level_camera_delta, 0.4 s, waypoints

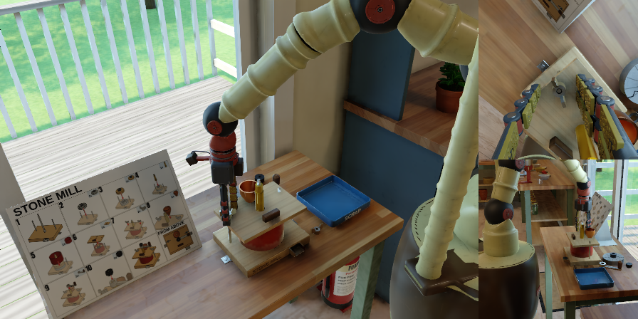R -69 743 848, -1 100 0, 9 0 100, 54. Camera 892, -3 56 83, 100 5 0

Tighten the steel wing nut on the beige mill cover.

R500500501501452501500
